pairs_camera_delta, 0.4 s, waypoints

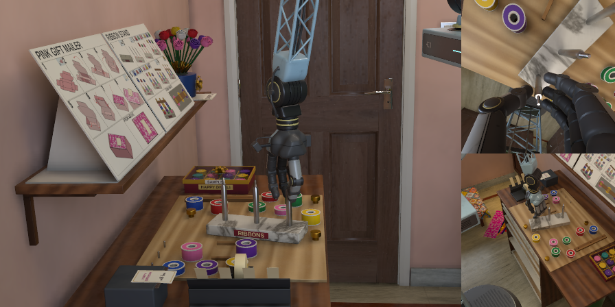R 158 103 1729, 4 97 25, -29 -23 93, 17, tips 0 -22 176, 30 19 178, 0 19 178, -30 18 178. Camera 680, -4 -97 -25

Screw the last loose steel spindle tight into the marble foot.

position x=+0 y=+0 z=+0 grip=-17 thumb thumb_x=+0 thumb_y=+11 thumb_z=-3 index index_x=+0 index_y=-6 index_z=-1 middle middle_x=+0 middle_y=-6 middle_z=-2 ring ring_x=+0 ring_y=-6 ring_z=-2
